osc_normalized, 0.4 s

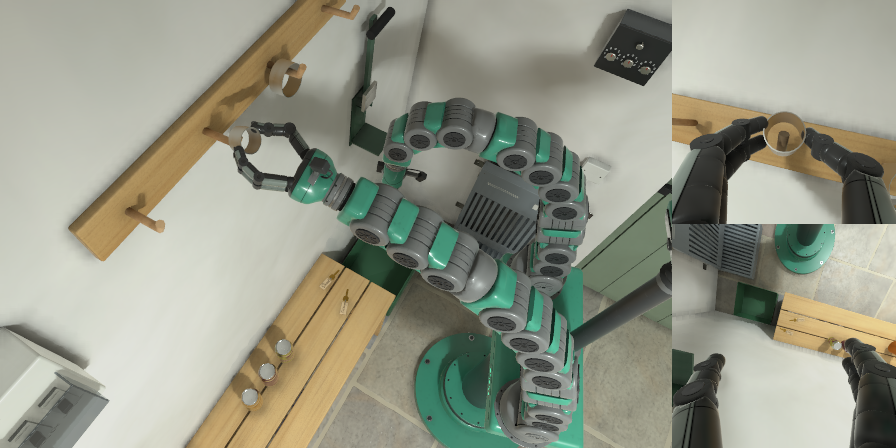R 559 -214 701, 0 0 -100, 0 100 0, 126, tips 0 -75 146, 12 74 147, -12 74 147. L 793 85 1226, 94 -17 29, -22 -96 16, 36, tips 0 28 145, 12 -25 147, -12 -26 146. Camera 553 539 1864, 10 -47 -88, -97 -23 2

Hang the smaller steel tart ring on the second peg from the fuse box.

[0.000, 0.000, 0.000, 0.000, 0.000, 0.000, -1.00, 0.000, 0.000, 0.000, 0.000, 0.000, 0.000, 0.000, 0.000, 0.000, 0.097, -0.034, -0.071, 0.000, 0.008, 0.004, 0.67, 0.000, 0.000, 0.000, 0.000, 0.000, 0.000, 0.000, 0.000, 0.000]
